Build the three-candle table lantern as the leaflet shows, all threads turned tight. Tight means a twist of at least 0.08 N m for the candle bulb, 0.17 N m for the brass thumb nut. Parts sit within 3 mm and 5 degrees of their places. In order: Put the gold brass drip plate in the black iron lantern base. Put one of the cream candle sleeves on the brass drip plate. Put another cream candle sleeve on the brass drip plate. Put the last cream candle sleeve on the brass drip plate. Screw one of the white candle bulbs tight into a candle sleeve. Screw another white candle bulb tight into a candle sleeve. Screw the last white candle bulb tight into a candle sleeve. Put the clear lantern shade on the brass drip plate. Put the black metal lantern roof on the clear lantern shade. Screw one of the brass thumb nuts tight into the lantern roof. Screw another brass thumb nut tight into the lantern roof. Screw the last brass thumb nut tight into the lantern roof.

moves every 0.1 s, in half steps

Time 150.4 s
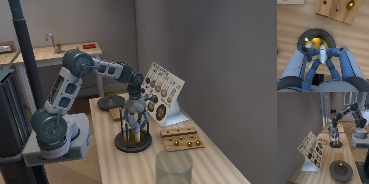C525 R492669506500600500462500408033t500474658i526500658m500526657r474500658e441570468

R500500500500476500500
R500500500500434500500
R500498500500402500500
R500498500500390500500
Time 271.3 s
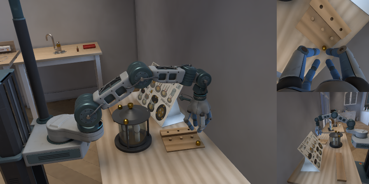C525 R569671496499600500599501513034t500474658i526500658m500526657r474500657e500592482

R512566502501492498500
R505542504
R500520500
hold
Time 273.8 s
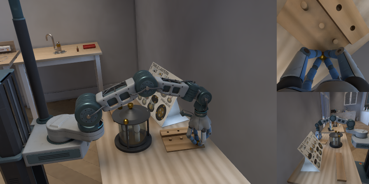C525 R571690497500600500599500517018t500481657i518500656m500519656r481500656e504600483

R490440505500488500500e481472493
R480422507500474500500
R461418513500448500500
R441424518500424500500
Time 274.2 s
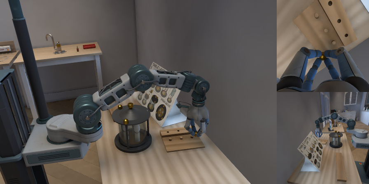C525 R566676498500600500593500537018t500481657i518500656m500519657r481500656e498591482

R429436522500408500500
R424446524500400500500
R423452528499398502500
R423452528499398502500
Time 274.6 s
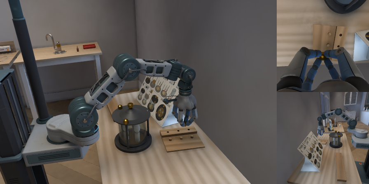C525 R551663504501600500547499588018t500481657i518500656m500519657r481500656e485579479

R423452526499398502500e440466488
R424452524499398502500
R424450524499398502500
R423452528499398502500
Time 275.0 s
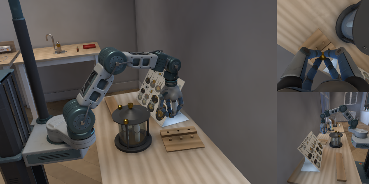C525 R534653509501600500474500597018t500481657i518500656m500519657r481500656e472571477

R423452528499398502500
R424452524499398502500
R424452524499400502500
R428456525500402500500
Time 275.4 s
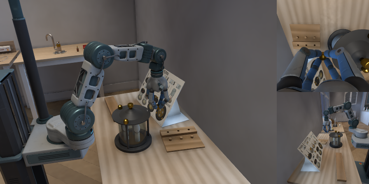C525 R518643514500600500415501553018t500481657i518500656m500519657r481500656e459564474

R437470523499414502500
R450488517499432502500
R470508510501458503500
R486522503502482501500
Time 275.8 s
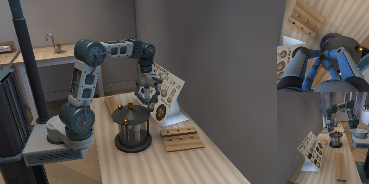C525 R507640518500600500400500506018t500481657i518500656m500519657r481500656e453561473

R497518501
hold
hold
hold
hold
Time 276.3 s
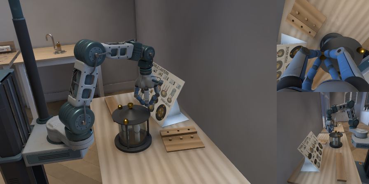C525 R507642518500600500400500504018t500481657i518500656m500519657r481500656e453561473

hold
R500504500500486500500
R501510498500472500500
R501516498500454500500
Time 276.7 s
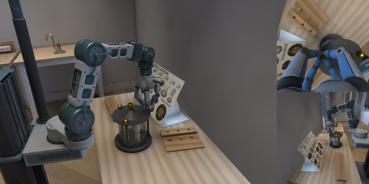C525 R507644518500600500401500490018t500481657i518500656m500519657r481500656e453561473

R501520498500446500500
R500518500500454500500
R498514499500470500500
R498512499500486500500
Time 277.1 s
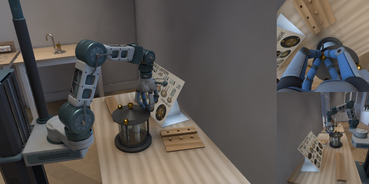C525 R507647518500600500408500461018t500481657i518500656m500519657r481500656e454562473

R500512500
R500512500e504510501
R500512500
hold
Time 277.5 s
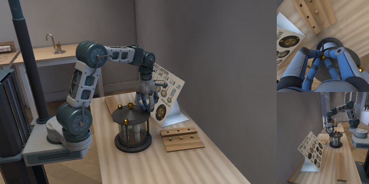C525 R507649518500600500408500461018t500481657i518500656m500519657r481500656e454563473

hold
R498504499500548500500
R498504499500596500500
R498504499499618502500
